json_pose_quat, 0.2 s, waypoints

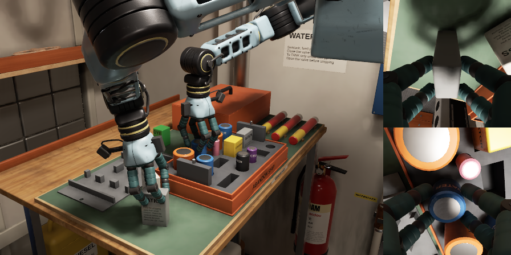R 410 17 998, -1 -1 -100, -97 25 0, 29, tips 19 -23 130, 19 23 130, -19 23 130, -19 -23 130. L 358 263 984, -22 -10 -97, 41 -91 0, 22, tips 19 19 131, 19 -20 131, -19 -20 131, -19 19 131. Base. Camera -77 761 1382, 53 -77 -36, -83 -56 -1
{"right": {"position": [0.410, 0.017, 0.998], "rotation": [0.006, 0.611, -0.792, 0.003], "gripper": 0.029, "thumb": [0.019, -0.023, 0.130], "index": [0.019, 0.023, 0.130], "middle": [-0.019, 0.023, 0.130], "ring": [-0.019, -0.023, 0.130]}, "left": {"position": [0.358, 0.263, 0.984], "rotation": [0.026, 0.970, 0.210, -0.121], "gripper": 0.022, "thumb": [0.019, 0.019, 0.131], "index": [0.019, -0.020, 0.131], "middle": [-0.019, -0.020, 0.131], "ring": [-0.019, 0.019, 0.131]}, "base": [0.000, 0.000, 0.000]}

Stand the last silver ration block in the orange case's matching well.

{"right": {"position": [0.410, 0.017, 1.013], "rotation": [0.003, 0.615, -0.789, 0.002], "gripper": 0.035, "thumb": [0.019, -0.025, 0.131], "index": [0.019, 0.025, 0.131], "middle": [-0.019, 0.026, 0.131], "ring": [-0.019, -0.026, 0.131]}, "left": {"position": [0.354, 0.260, 0.994], "gripper": 0.008, "thumb": [0.019, 0.005, 0.127], "index": [0.019, 0.000, 0.123], "middle": [-0.019, -0.001, 0.123], "ring": [-0.019, 0.001, 0.123]}, "base": [0.001, 0.000, 0.000]}
